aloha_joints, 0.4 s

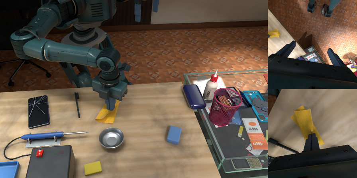R joints 96 59 -93 82 -88 93 -80, 507 -389 977, -1 -1 -100, 98 22 -1, 2. L joints 116 1 -78 71 -69 109 -104, 413 -56 1189, 0 0 -100, 0 100 0, 110. Torso joints 381. Camera 916 -796 1597, -44 59 -68, 79 62 2
[2.017, 0.015, -1.367, 1.239, -1.197, 1.896, -1.809, 1.00, 1.670, 1.032, -1.625, 1.434, -1.531, 1.623, -1.388, 0.02, 0.381]

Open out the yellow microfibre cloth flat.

[2.017, 0.015, -1.366, 1.239, -1.197, 1.896, -1.809, 1.00, 1.701, 1.004, -1.606, 1.406, -1.521, 1.669, -1.445, 0.04, 0.381]
